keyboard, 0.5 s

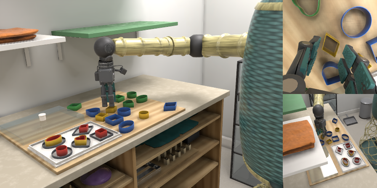R -158 403 1160, 0 100 0, -3 0 -100, 47. Camera 469, -1 31 95, 100 4 0

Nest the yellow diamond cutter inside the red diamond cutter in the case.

> d8 f20 q1
